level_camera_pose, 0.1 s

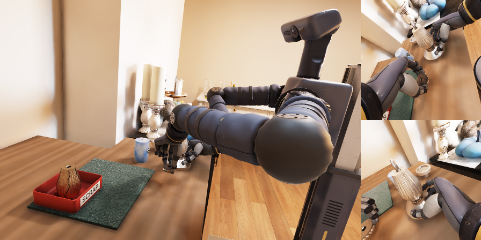R 41 369 797, -73 56 -38, -46 -1 89, 41, tips 18 8 125, 17 85 126, 6 44 67, -10 41 60, -22 40 54. L 5 336 659, 0 100 0, 34 0 -94, 33, tips 15 -23 124, 23 -70 125, 6 -71 124, -9 -41 58, -21 -41 52. Camera 397, 3 26 97, 99 -11 0
R510592449427556462454499589041t500500500i500500500m500500500r500500500l500500500 L501584415500600500534500406033t500500500i500500500m500500500r500500500l500500500

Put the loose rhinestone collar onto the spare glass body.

R510594450427557462454500589026t496506500i498494500 L502572418500600500534500406018t501489498i499507498m500504499r499499499
